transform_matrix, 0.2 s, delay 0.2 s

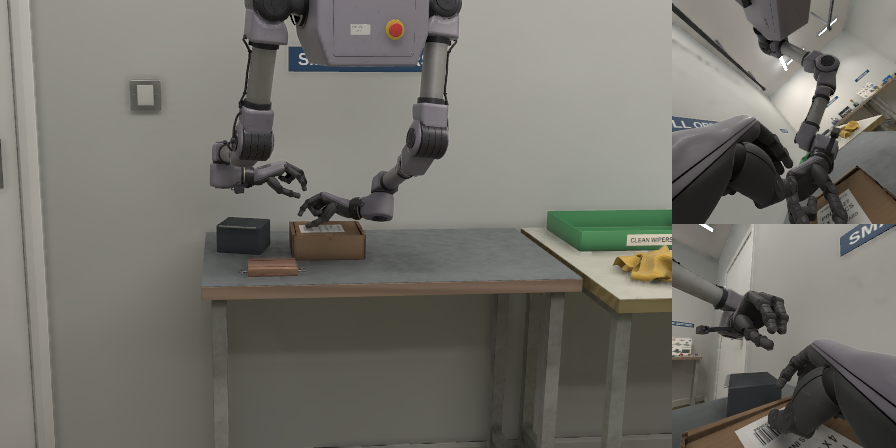R 325 34 100, 20 79 -58, 78 22 58, 15, tips 14 25 125, 22 66 125, 5 44 74, -11 40 66, -27 38 60. L 320 55 184, -13 -77 -63, 18 60 -78, 13, tips 15 -33 125, 22 -60 125, 5 -61 125, -11 -40 66, -27 -37 59. Base. Camera -2149 840 671, 92 -33 -22, -34 -94 1
right matrix: -0.587 0.784 0.204 0.325 0.572 0.223 0.789 0.034 0.573 0.580 -0.579 0.100; gripper: 0.015; thumb: 0.014 0.025 0.125; index: 0.022 0.066 0.125; middle: 0.005 0.044 0.074; ring: -0.011 0.040 0.066; little: -0.027 0.038 0.060
left matrix: -0.974 0.184 -0.130 0.320 0.216 0.603 -0.768 0.055 -0.063 -0.776 -0.627 0.184; gripper: 0.013; thumb: 0.015 -0.033 0.125; index: 0.022 -0.060 0.125; middle: 0.005 -0.061 0.125; ring: -0.011 -0.040 0.066; little: -0.027 -0.037 0.059
base: 0.000 0.000 0.000

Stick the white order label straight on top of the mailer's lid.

right matrix: -0.588 0.783 0.204 0.325 0.571 0.223 0.790 0.034 0.573 0.580 -0.578 0.084; gripper: 0.013; thumb: 0.014 0.026 0.124
left matrix: -0.974 0.184 -0.130 0.320 0.216 0.603 -0.768 0.055 -0.063 -0.777 -0.627 0.184; thumb: 0.015 -0.033 0.124; middle: 0.005 -0.060 0.125; ring: -0.012 -0.041 0.065; little: -0.027 -0.038 0.059
